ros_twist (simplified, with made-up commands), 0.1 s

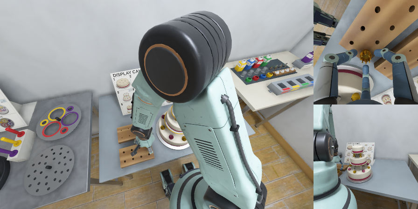R 249 193 60, -1 0 -100, 98 21 -1, 47, tips 0 -32 147, 27 16 147, -27 16 146. Base. Camera 43 191 746, 55 -15 -82, -27 -96 0

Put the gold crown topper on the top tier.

twist: {linear: {x: 0.000, y: 0.001, z: -0.033}, angular: {x: 0.00, y: 0.00, z: 0.00}}
gripper: {position: 0.044}
thumb: {thumb_x: 0.000, thumb_y: 0.024, thumb_z: -0.003}
index: {index_x: -0.015, index_y: -0.014, index_z: -0.001}
middle: {middle_x: 0.021, middle_y: -0.016, middle_z: 0.000}
cmd_vel: {linear: {x: 0.000, y: 0.000}, angular: {z: 0.00}}
